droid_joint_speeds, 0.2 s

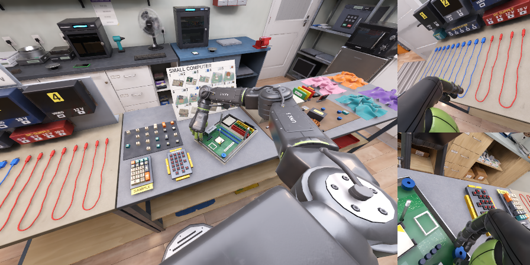R joints 81 42 -100 62 -53 86 67, 481 -258 37, 0 0 -100, -61 79 0, 12, tips 14 31 124, 24 57 125, 7 59 125, -10 40 61, -21 39 55. L joints -11 66 40 129 55 -104 48, 349 470 219, 0 0 -100, -82 -57 1, 96, tips 15 12 123, 21 -106 124, 4 -106 125, -13 -107 122, -28 -104 102. Torso joints 463. Base. Head -28 48. Camera 93 -36 570, 59 -32 -74, -47 -88 0

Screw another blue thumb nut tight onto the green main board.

[0.04, 0.56, -0.09, 0.69, 0.17, -1.08, 1.32, 1.00, 0.000, 0.000, 0.000, 0.000, 0.000, 0.000, 0.000, 0.000, 0.000, 0.000, 0.005, -0.009, -0.003, 0.000, -0.008, 0.00, 0.00, -0.01, -0.01, -0.01, 0.01, 0.00, 0.00, 0.000, 0.000, 0.000, 0.000, 0.000, 0.000, 0.000, 0.000, 0.000, 0.000, 0.000, 0.000, 0.000, 0.000, 0.000, 0.002, 0.000, 0.000, 0.00, 0.00, 0.00]
